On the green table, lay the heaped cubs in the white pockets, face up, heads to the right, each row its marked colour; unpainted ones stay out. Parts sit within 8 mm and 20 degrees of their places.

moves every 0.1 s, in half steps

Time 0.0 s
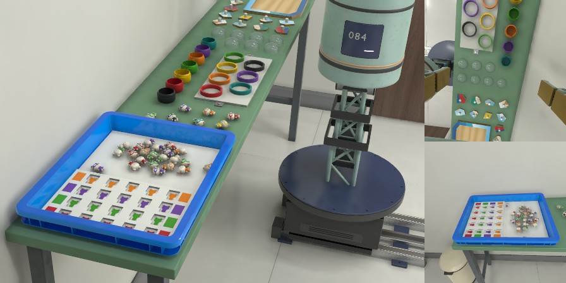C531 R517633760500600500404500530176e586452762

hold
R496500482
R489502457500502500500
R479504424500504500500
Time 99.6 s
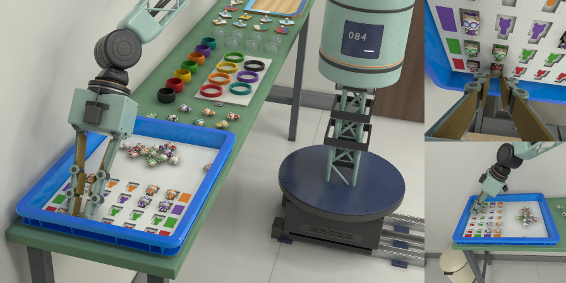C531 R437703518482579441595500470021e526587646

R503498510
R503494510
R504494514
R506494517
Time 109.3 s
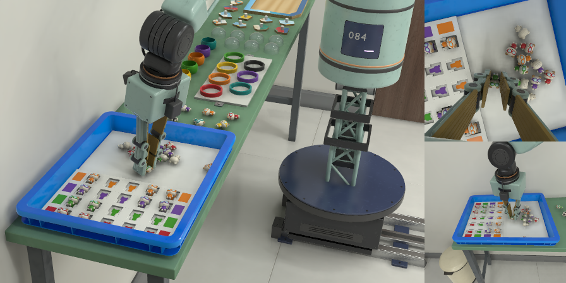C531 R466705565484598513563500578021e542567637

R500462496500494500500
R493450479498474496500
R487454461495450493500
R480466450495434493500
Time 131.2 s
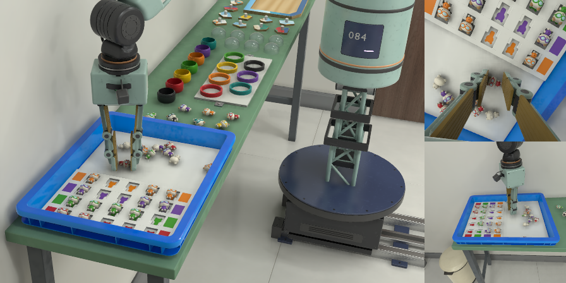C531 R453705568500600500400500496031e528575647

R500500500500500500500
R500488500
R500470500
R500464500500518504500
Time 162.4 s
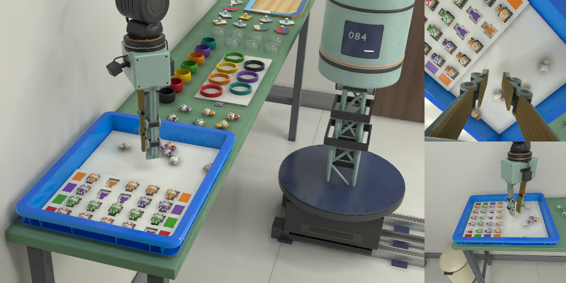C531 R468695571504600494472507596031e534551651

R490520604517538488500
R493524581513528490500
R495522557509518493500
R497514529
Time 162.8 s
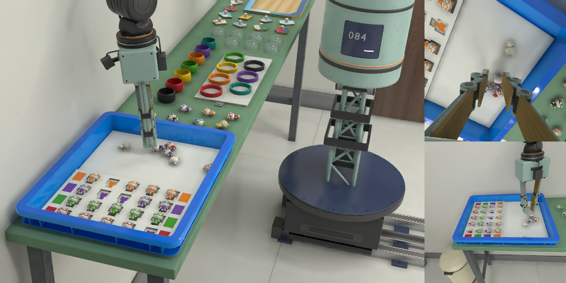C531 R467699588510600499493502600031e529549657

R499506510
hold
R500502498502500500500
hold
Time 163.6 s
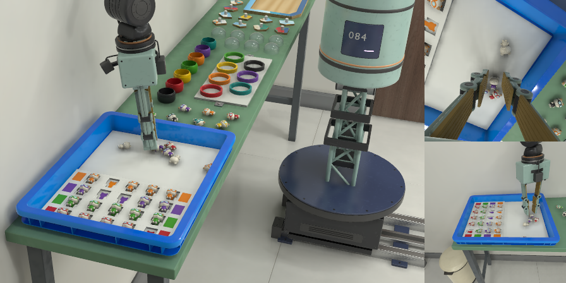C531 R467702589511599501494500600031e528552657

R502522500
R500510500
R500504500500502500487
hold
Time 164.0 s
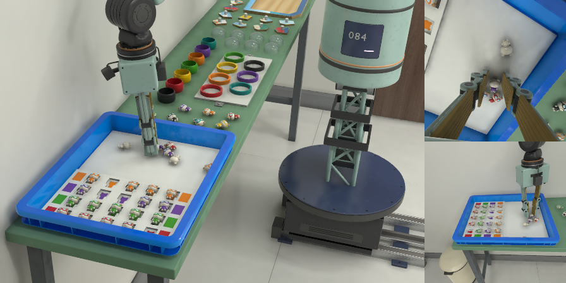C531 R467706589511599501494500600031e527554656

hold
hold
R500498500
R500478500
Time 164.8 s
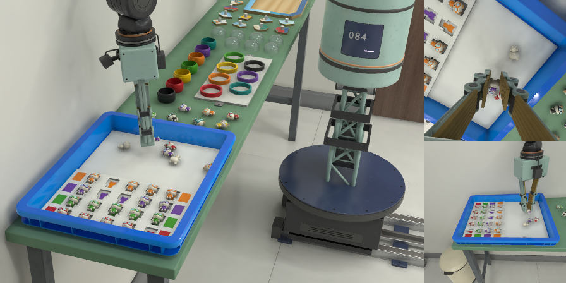C531 R464696583507600495481506598021e529548657

R458484416468442522500
R463494422467442526500
R466498430469446528500
R468500437471452530500
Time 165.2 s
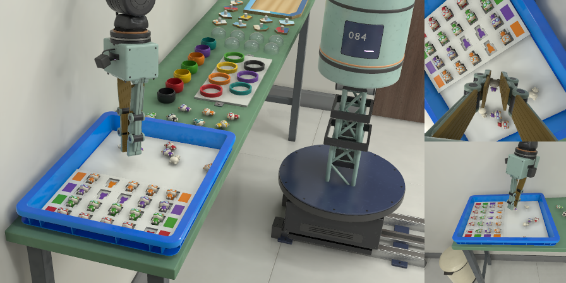C531 R457694567498597476442518580021e529548657

R471502439473456529500
R471504441475458529500
R471504443477460529500
R471508443479464531500
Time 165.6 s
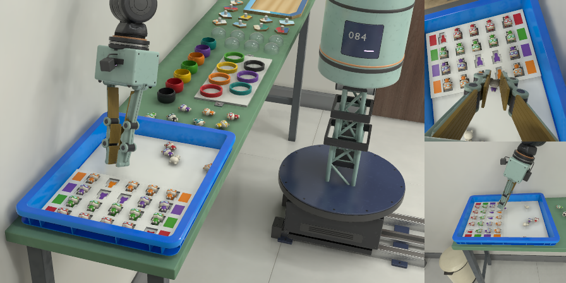C531 R451695555490591459418515555021e528550657

R471510441481466530500
R471512441483470528500
R472514447485476524500
R479514458488482520500
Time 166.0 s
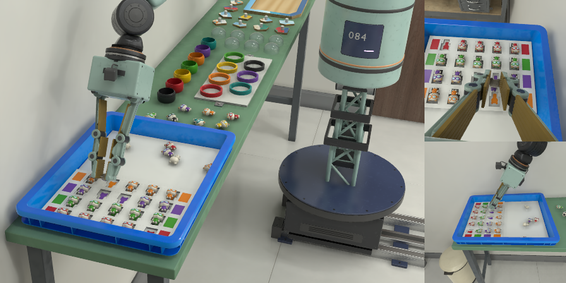C531 R445697543484584448406503534021e527557655

R489510477
hold
hold
hold
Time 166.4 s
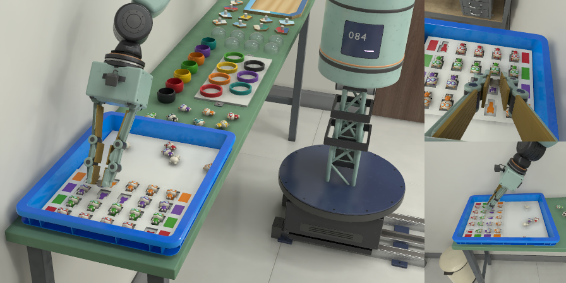C531 R444698540482581445405500531021e527559654

R500500500498500500500
R500500500
R500512500
R502524498498498500500
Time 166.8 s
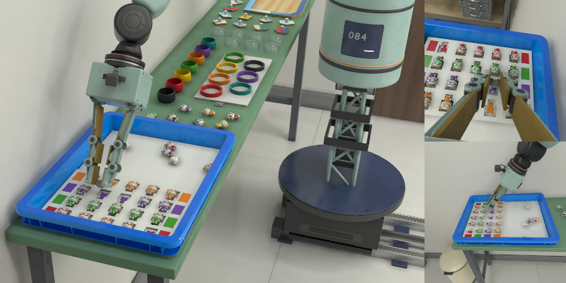C531 R444698540482581444405500531021e527560654

R502528498
R500520500
R500508504
R501502508
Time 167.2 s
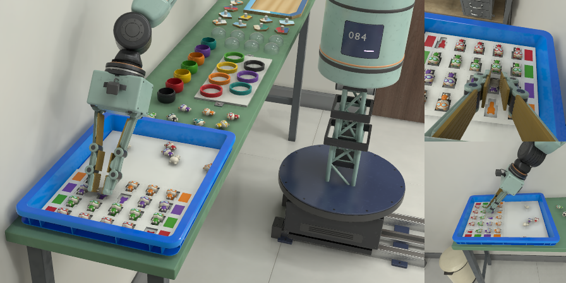C531 R444703540482580443405500530021e526563654

R503498510
R503494508
R503494512
R504492514
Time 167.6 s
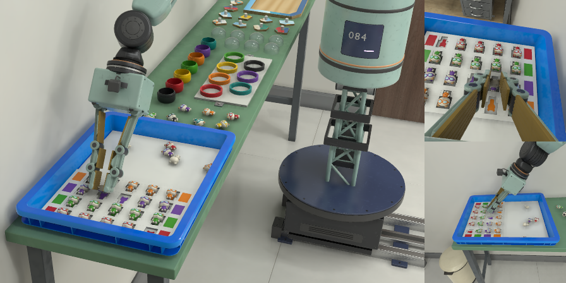C531 R444702541482580443405500530021e526560654

R506494515
R506498517
R506502517
R506504517
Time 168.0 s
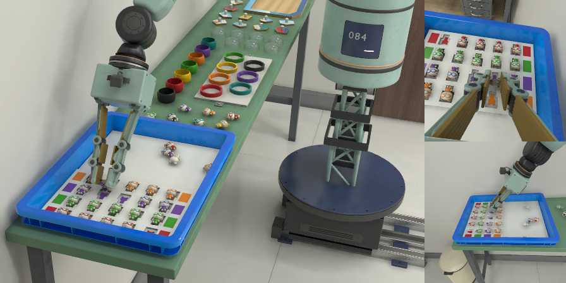C531 R445701545482580443405500530021e526557656

R506506515
R506510513
R502504500
R496498486
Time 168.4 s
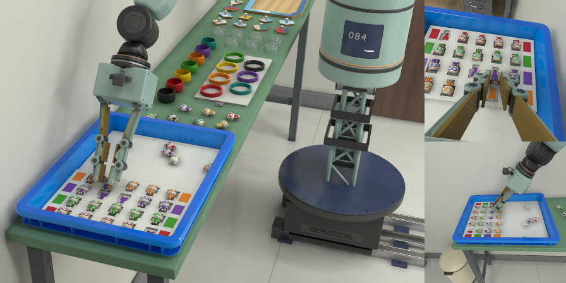C531 R446701547482580443405500530021e525556657

R490494465
R486492451502500500500
R487496455
R491502471
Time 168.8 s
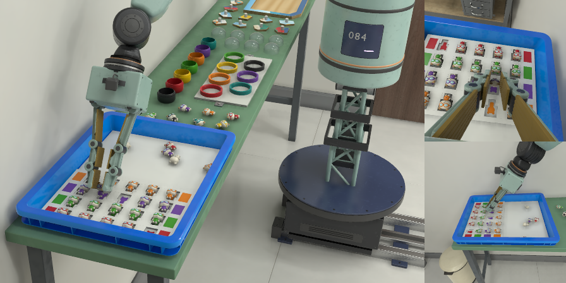C531 R444700540483581444404500529021e526562653

R495508493
R501514506
R506516515
R504512516
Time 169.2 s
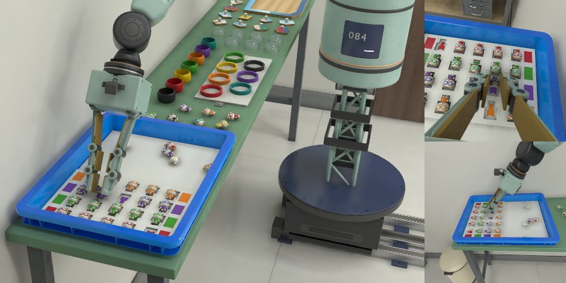C531 R444702539482581444405500530021e526563653

R503510510
hold
hold
R500500502500500500510
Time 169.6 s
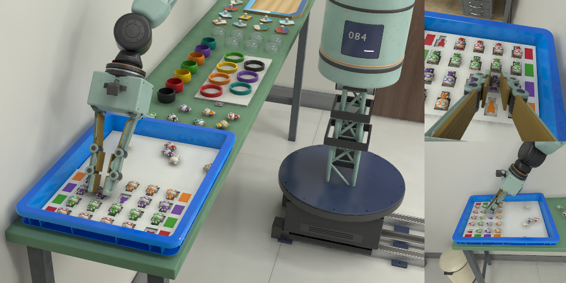C531 R444704540482581443405500530021e526563654

hold
R500500500
hold
hold
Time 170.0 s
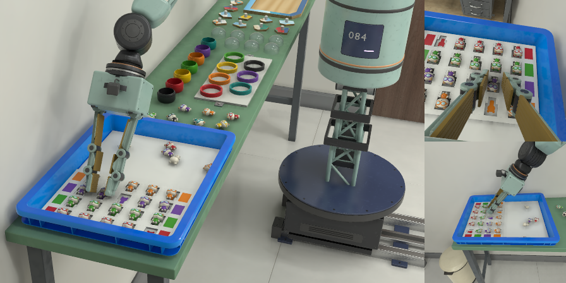C531 R444704541482580443405500530031e526563654

hold
R500494500
R500476500
R508460497504498500500
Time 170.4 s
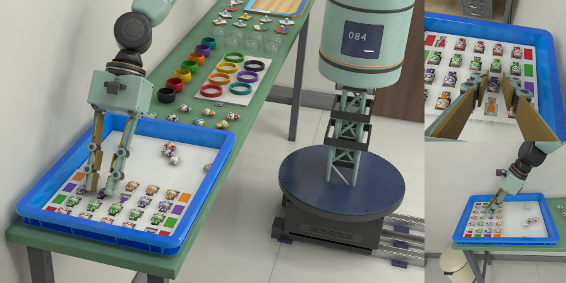C531 R444703541482580443405500530031e526561654

R527456491512494499500
R545464485518492498500
R558474479526488497500
R565482474530486497500
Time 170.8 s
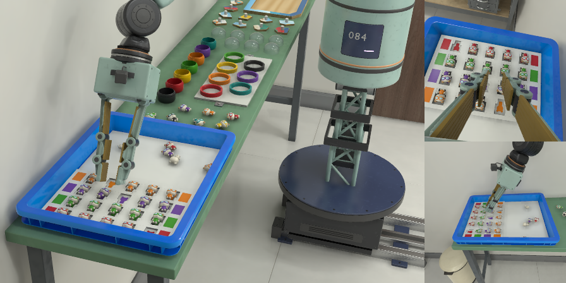C531 R452694538486586451403498524031e531556651

R571494474536484496500
R581504470538480496500
R583508468539480493500
R581524470537482492500
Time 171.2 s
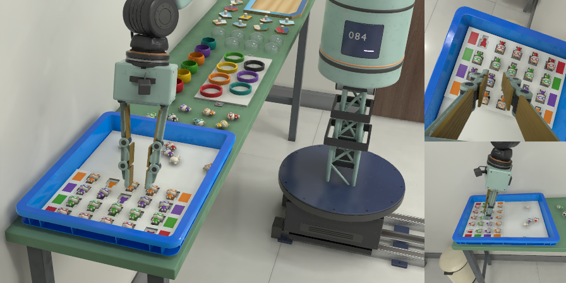C531 R468693532494596473401497511031e540565640

R569532474531484492500
R550534482522488495500
R529528491512492497500
R514518496
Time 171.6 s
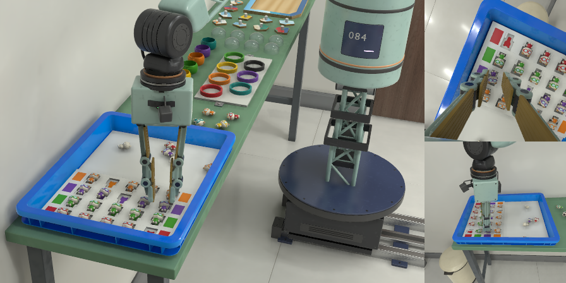C531 R478699528499599489400499502031e545585631

hold
R502502500500500498500
hold
hold
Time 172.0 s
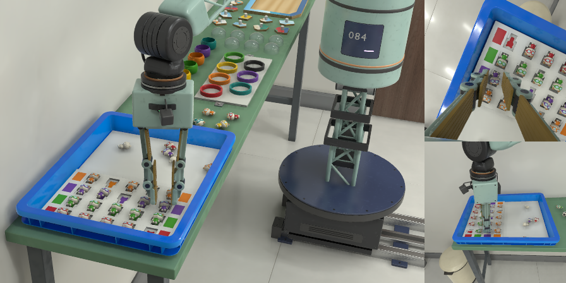C531 R479700528500599489400500501031e545587631

R498512498
R498522498500502500500
R498528498
R500518496
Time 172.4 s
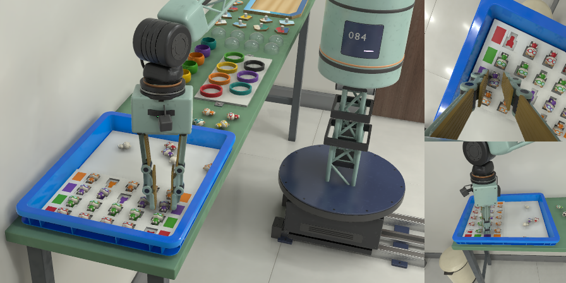C531 R478703528500599489400500502031e544590631

R500510498
R500506498500500500488
R500502500
hold
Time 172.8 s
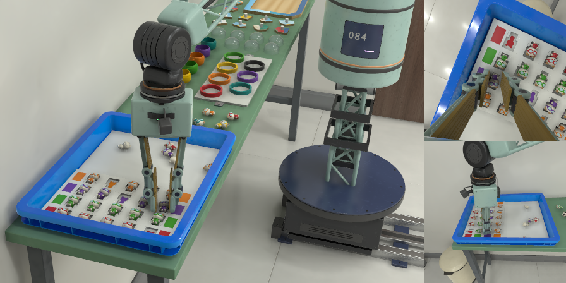C531 R478704528500599489400500502022e544592631

hold
R500498500
R500486500500500500497
R500472500500502500500
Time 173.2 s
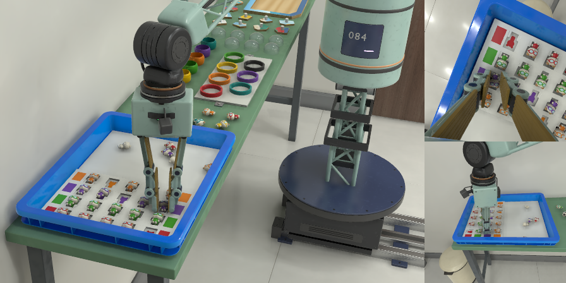C531 R478704528500599489400500502021e544591631

R500468500500518500500
R500478500502534500500
R500492500502538500500
R500500500500534500500
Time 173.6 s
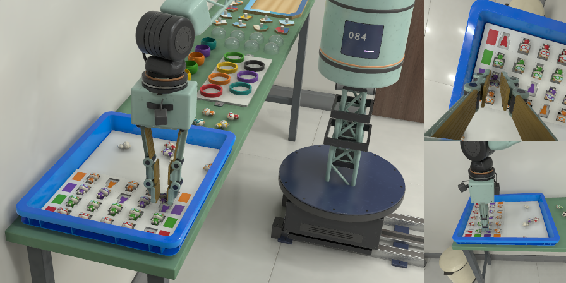C531 R478699528498599490402500518021e545587631

R500502500500520500500
hold
R500502500
R500500502500500500500
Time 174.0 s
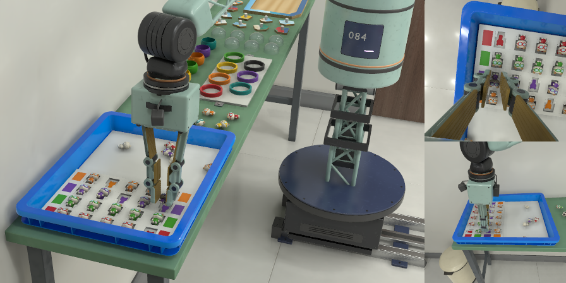C531 R478699528497599490404500530021e546586630

hold
R500500500
R500504500
R500514502500502500500
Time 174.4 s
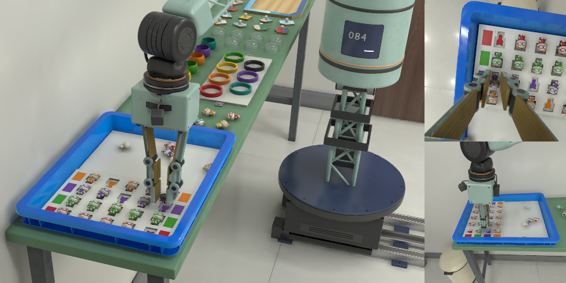C531 R478699528497599490405500530021e546586630

R500524502500502502500
R500526500
R500520498
R498510500
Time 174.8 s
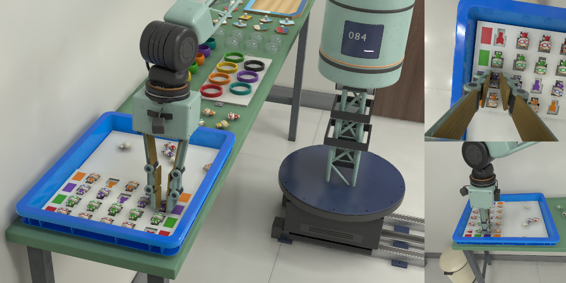C531 R479704528496599490405500531021e546588630

R500502500498502500509
hold
R500500500500500500500
hold
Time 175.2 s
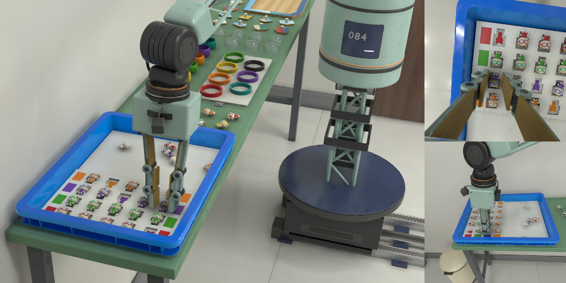C531 R478704528496599490405500531030e546587630

R500502500
hold
R500498500
R500484500
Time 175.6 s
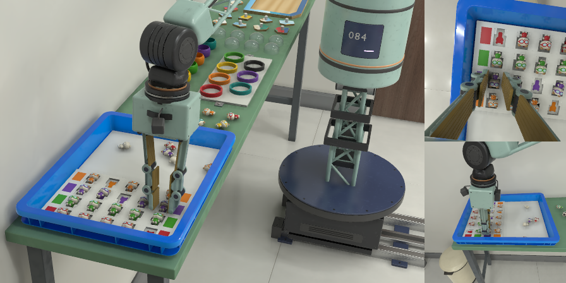C531 R478704528496599490405500531030e546588630

R494464503500502500500
R467450512498508502500
R437454526496518502500
R410474537494526503500
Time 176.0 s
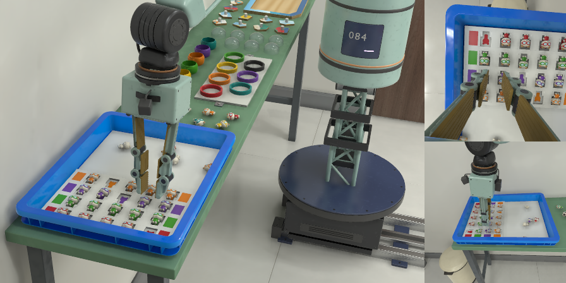C531 R470695531494599489408499539030e544582633

R396490540490530503500
R394508541491532505500
R399516536491528505500
R423524527493520505500
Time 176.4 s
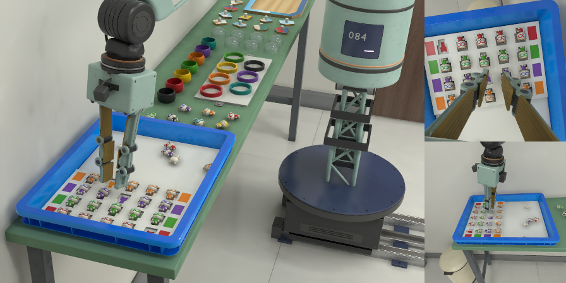C531 R449697539489598484418500557030e534586640

R448528518496512504500
R477516507498506504500
hold
hold
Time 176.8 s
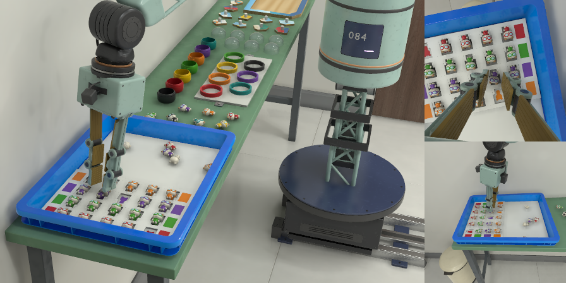C531 R444699541488598484420500560030e531590642

hold
R500514496500502500500
R497524494
R497528492
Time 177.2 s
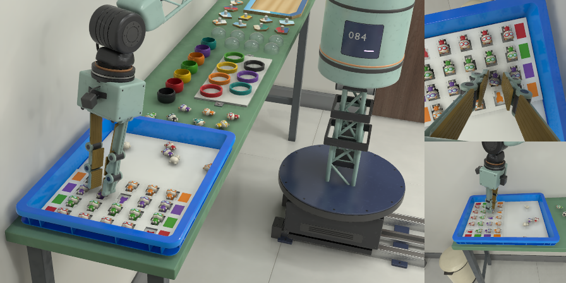C531 R444703540487598484421500561030e531594641

R497520494
hold
R498506498498500502488
hold
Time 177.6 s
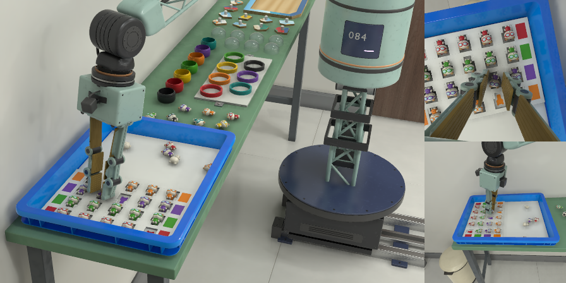C531 R444704540487598483421500561030e531597641

hold
hold
hold
hold
R500500500
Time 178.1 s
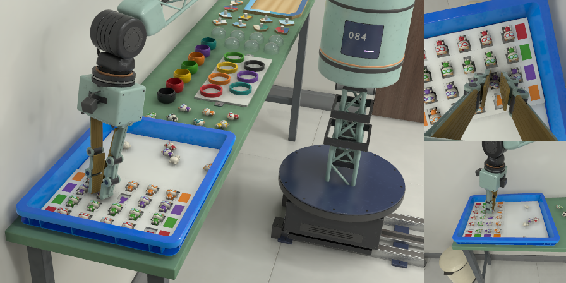C531 R444704540486598483421500561021e531595641

R500484500
R500468500500496500500
R500464500496476500500
R500478498492454503500
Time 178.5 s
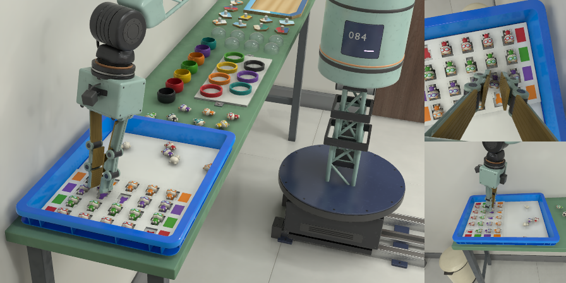C531 R444699540487597482417499556021e531590642

R500494500490450503500
R500502500492460503500
R498504502494478501500
hold
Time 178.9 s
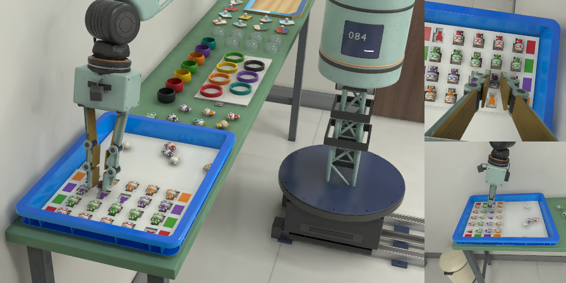C531 R444699540491596474405500531021e528584645

R500498500
hold
hold
hold
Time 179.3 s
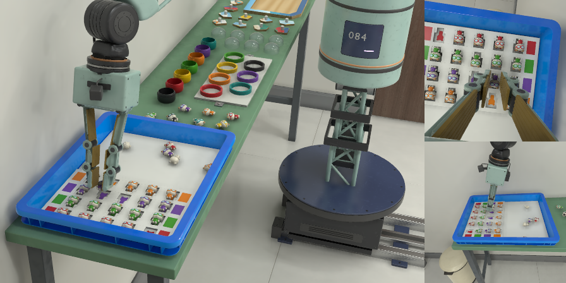C531 R444699540491596473405500530021e528584645

R500512500502498500500
R500524500502494500500
R500530500
R500522500
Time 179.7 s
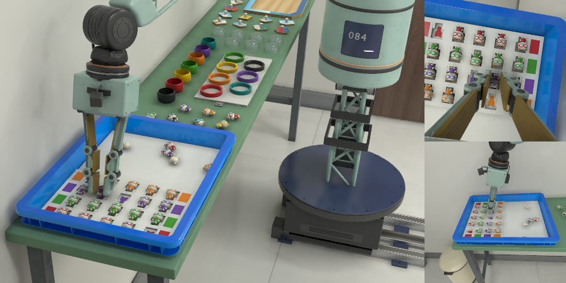C531 R444703540493596474404500528021e527589645

hold
R500504500500500500511
hold
hold
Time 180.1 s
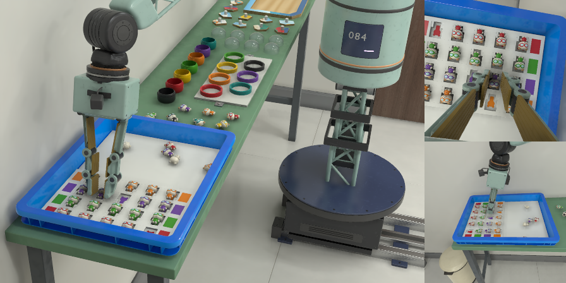C531 R444704540492596474404500528031e527589645

hold
hold
hold
R502498500
R502480500
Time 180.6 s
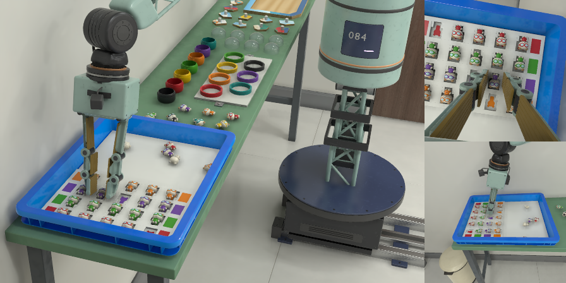C531 R444704540492596474404500528032e527589645

R504460504502498502500
R517452528506488503500
R535462554511476505494
R550474579517462508500
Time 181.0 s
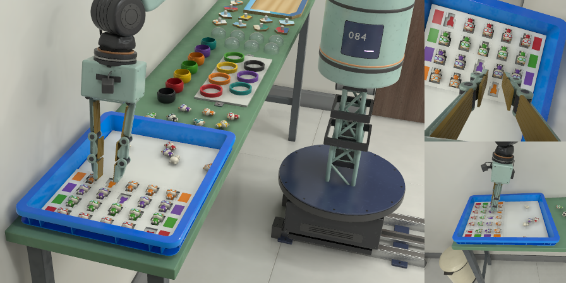C531 R448696547492597477401496516032e529573646

R557480592521454508500
R564490597527446507500
R566496603531440506500
R568502601533436504500
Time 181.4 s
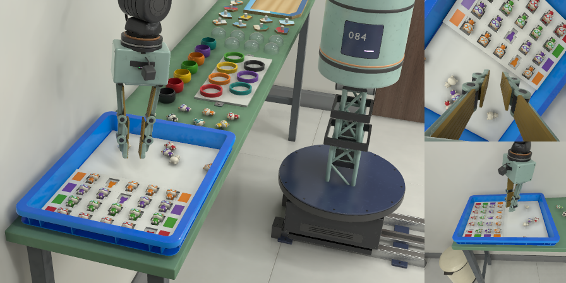C531 R460694565491599487402489482026e535549651

R566506603532438500500
R564514601530442498500
R562522599528448497500
R552526581524462495500
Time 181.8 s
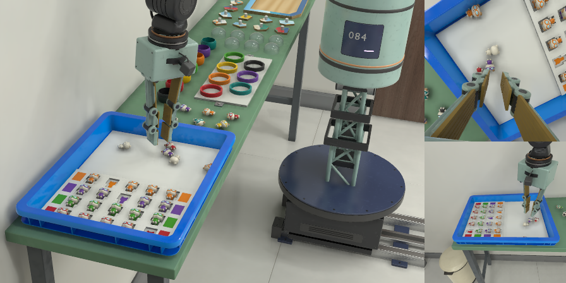C531 R475697588491600502421494439026e540537653

R535526556518474496500
R517520528512488497500
R507508511508496497500
R500500500
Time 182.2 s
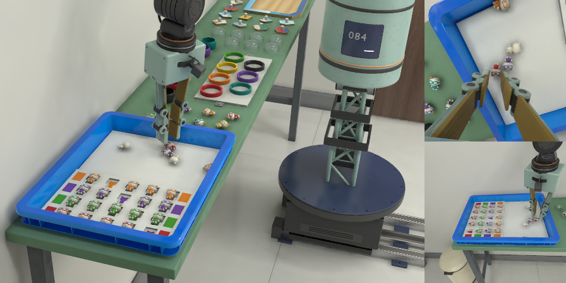C531 R478700593492599507426499432026e542535653

hold
hold
hold
R498510502
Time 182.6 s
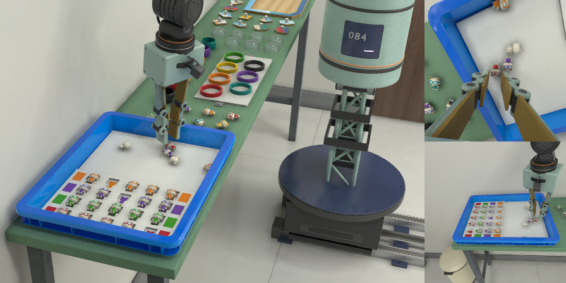C531 R478700593493599508426500433026e541536652

R498518502
R498522502
R498516502
R498512502
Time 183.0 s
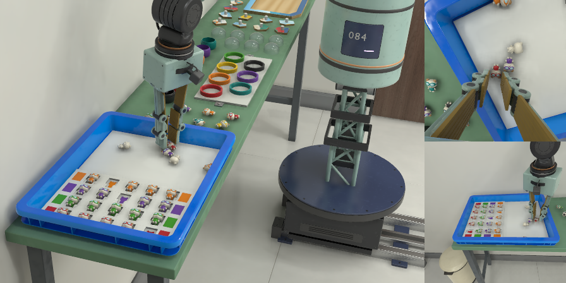C531 R478704594493599508426500433026e540539652

R498512500
R500508500
R500502500500500500492
hold
